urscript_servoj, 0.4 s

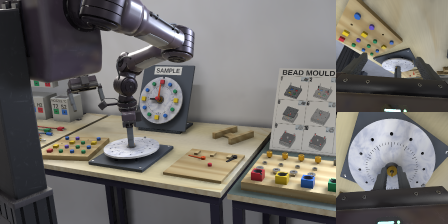R joints 65 -4 -103 78 -73 -22 27, 346 93 57, 0 0 -100, 59 81 0, 22. L joints 93 77 -123 90 -62 34 -3, 369 379 144, -14 -53 -84, 97 -26 0, 110. Torso joints 886. Base. Camera -530 -1083 571, 65 71 -27, 73 -68 -7
servoj([1.1404, -0.0650, -1.7975, 1.3570, -1.2808, -0.3797, 0.4753]) # right
rq_move(204) # right
servoj([1.6152, 1.3524, -2.1425, 1.5644, -1.0747, 0.5860, -0.0571]) # left
rq_move(1) # left
set_torso([0.886])
set_base([0.000, 0.000, 0.0000])

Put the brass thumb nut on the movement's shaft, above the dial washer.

servoj([1.1350, -0.0690, -1.7950, 1.3479, -1.2848, -0.3847, 1.2994]) # right
rq_move(254) # right
servoj([1.6146, 1.3521, -2.1426, 1.5639, -1.0733, 0.5862, -0.0572]) # left
set_base([0.000, 0.000, 0.0002])
